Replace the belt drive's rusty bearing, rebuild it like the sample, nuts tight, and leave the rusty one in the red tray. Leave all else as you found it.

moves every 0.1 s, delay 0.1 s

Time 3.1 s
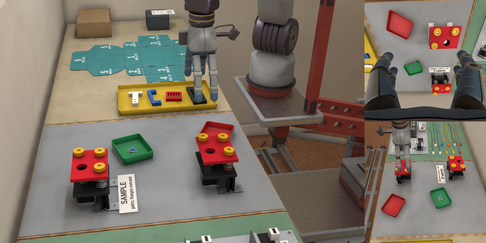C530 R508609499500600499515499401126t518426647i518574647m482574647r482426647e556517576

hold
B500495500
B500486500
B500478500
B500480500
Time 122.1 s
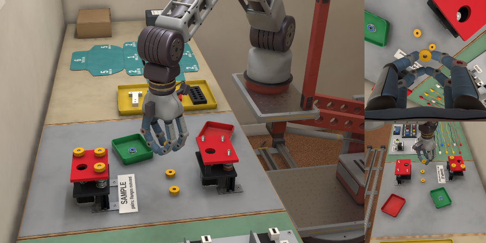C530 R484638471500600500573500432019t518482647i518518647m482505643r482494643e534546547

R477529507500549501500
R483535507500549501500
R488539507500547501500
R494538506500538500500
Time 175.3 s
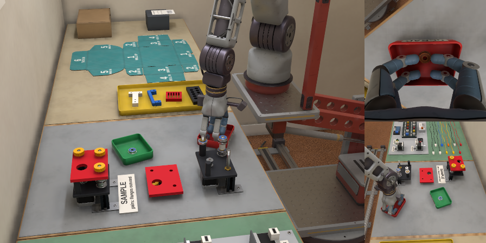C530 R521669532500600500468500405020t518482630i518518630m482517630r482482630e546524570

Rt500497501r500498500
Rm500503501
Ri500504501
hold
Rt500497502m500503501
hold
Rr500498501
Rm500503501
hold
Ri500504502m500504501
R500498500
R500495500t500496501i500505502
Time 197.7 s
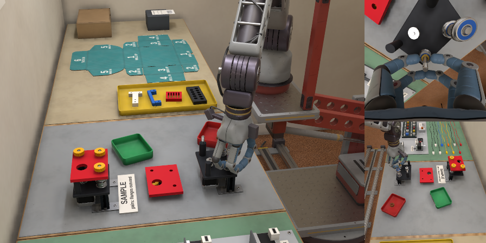C530 R529653471500600500562500578018t519484631i518517631m482506630r482494630e553538546

hold
Rt500499500i500502500m500501500r500499500
Rt500498500i500502500m500502500r500498500
Rt500496500i500505500m500509500r500491500
Rt500494500i500507499m500513500r500486500
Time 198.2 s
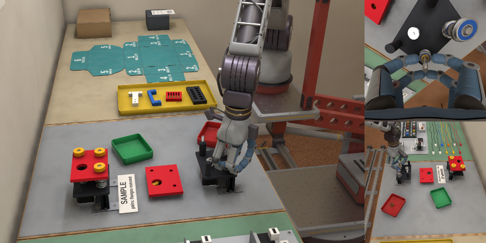C530 R529653471500600500562500578022t518482631i518519631m482509630r482492630e553539546

Rt500496500i500505499
Rt500499500i500502500
Ri500499500
Rt500501500i500498500
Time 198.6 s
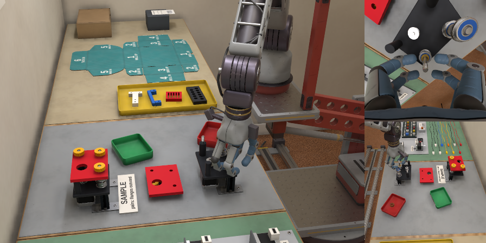C530 R529653471500600500562500578030t518478631i518524631m482521630r482479630e553539546

Ri500497500
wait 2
R500498500
R500494500
R500487500
R500481500
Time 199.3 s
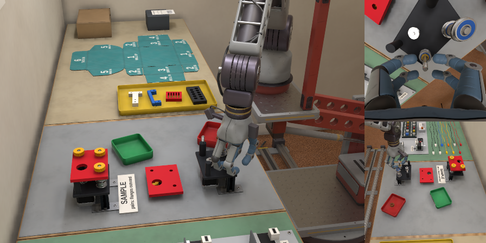C530 R529652471500600500562500578027t519478631i518522630m482521630r482479630e553538546

R500478500
R500477501
R499480507500503500500
R497485515500508500500
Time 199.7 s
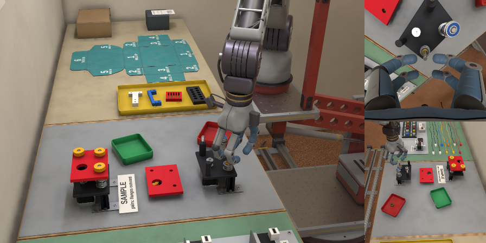C530 R529644471500600500562500578027t519478631i518522630m482521630r482479630e555535550

R494493525500513500500
R493498530500516500500
R494505527500515500500
R496510520500511500500
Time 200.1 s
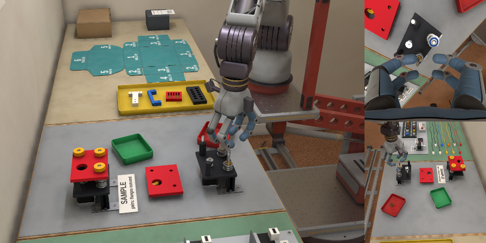C530 R527639481500600500575500567027t519478631i518522630m482521630r482479630e555529557

R498515511
R499515504501502500500
R500510501
R500503500500500500500
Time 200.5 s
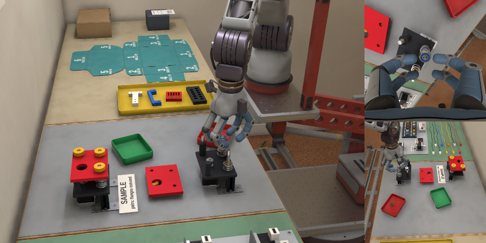C530 R526645486500600500581500559027t519478631i518522630m482521630r482479630e554529559

R500500500
Rt500502500i500498500m500499500r500501500
Rt500505500i500495500m500496500r500505500
hold
